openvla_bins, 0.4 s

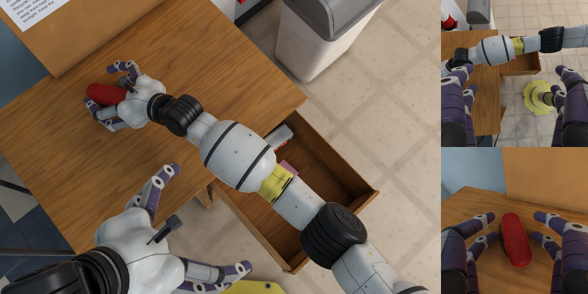R -353 -173 1208, -76 -27 59, 49 -84 24, 96, tips 29 -61 235, 29 61 234, -29 61 235, -29 -61 234. L -47 154 758, 47 -11 87, 60 77 -23, 202, tips 29 117 235, 29 -117 234, -29 -117 234, -29 117 234. Camera 1396, 0 -27 -96

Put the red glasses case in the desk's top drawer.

128 128 129 128 128 128 94 128 138 129 128 120 128 128 124 130 128 132 130 128 128 128 128 128 128 255 128 128 128 128 128 128 128 128 128 128 128 128
